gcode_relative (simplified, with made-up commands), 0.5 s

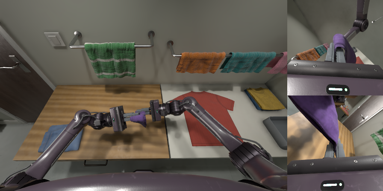R 465 29 968, 1 97 -23, 67 16 72, 4. L 379 29 1087, -4 -93 35, -78 -19 -60, 4. Base. Head 0 52. Camera 130 1 1553, 61 0 -79, 0 -100 0

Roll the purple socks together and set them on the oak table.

T1 G91 G1 X27.9 Y0.2 Z39.0 A1.3 B-16.7 C3.5 S0.4
T2 G91 G1 X-0.4 Y0.3 Z1.4 A7.3 B-0.2 C1.1 S0.2
